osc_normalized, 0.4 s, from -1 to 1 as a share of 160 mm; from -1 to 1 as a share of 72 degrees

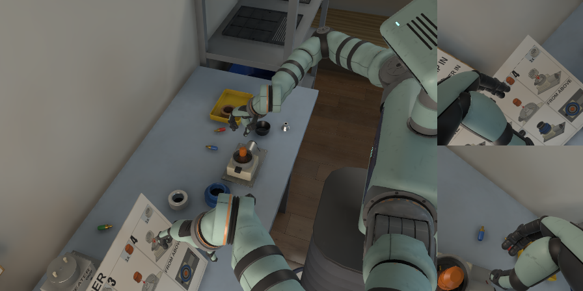R 458 -186 138, 1 0 -100, 93 -38 1, 30, tips 13 18 104, 20 61 105, 5 62 105. L 382 326 309, 0 0 -100, -100 0 0, 81, tips 13 10 103, 18 -89 104, 3 -90 105. Base. Camera 168 637 990, 28 -63 -73, -93 -37 -4

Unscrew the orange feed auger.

[-0.138, 0.227, -0.080, 0.000, -0.002, -0.031, 0.18, 0.000, 0.000, 0.000, 0.000, 0.000, 0.000, 0.000, 0.000, 0.000, 0.000, 0.005, -0.002, 0.000, 0.000, 0.000, -1.00, 0.000, 0.000, 0.000, 0.000, 0.000, 0.000, 0.000, 0.000, 0.000, 0.000, 0.000, 0.000]
